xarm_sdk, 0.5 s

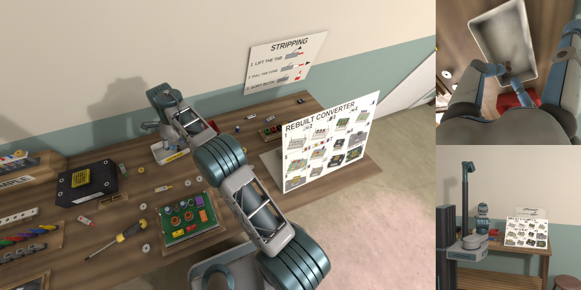R -59 670 59, 0 0 -100, 82 57 0, 22, tips 0 -21 156, 120 0 142, 0 20 157, -120 0 142. Base. Head 70 58. Camera -37 228 696, 18 50 -85, 94 -34 0
arm.set_servo_cartesian([-58.9, 669.5, 59.3, -179.9, 0.2, 124.7])
arm.set_gripper_position(119)
arm.move_thumb(0.0, -21.0, 156.4)
arm.move_index(120.0, 0.0, 141.8)
arm.move_middle(0.0, 20.4, 156.8)
arm.move_ring(-119.9, 0.0, 141.9)
base.move(0.0, 0.0, 0.0)
head.move(69.9, 58.0)

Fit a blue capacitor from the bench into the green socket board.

arm.set_servo_cartesian([49.0, 671.2, 78.5, -179.9, -1.6, 124.7])
arm.set_gripper_position(150)
arm.move_thumb(0.0, -24.0, 157.2)
arm.move_index(123.0, 0.0, 138.8)
arm.move_middle(0.0, 23.4, 157.8)
arm.move_ring(-124.2, 0.0, 137.9)
base.move(0.1, 0.0, 0.0)
head.move(69.8, 58.0)
